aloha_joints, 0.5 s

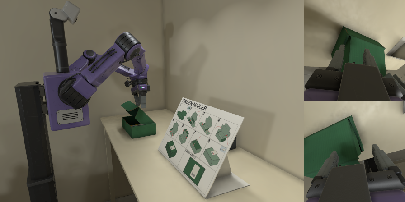R joints 133 13 53 97 -25 -77 99, 466 -17 202, 0 3 -100, -29 -96 -3, 89. L joints 134 37 29 92 -11 -63 45, 546 205 159, 1 -39 -92, 23 -90 38, 49. Torso joints 825. Base. Camera -30 -1139 476, 44 88 -21, 89 -45 -4
[2.334, 0.637, 0.505, 1.613, -0.186, -1.106, 0.784, 0.52, 2.325, 0.224, 0.928, 1.694, -0.432, -1.347, 1.731, 0.94, 0.825, 0.000, 0.000, 0.000]

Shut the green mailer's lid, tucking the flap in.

[2.003, 0.750, 0.754, 1.227, 0.107, -1.426, 0.361, 0.28, 2.294, 0.237, 1.034, 1.676, -0.440, -1.479, 1.416, 0.99, 0.824, 0.000, 0.000, 0.000]
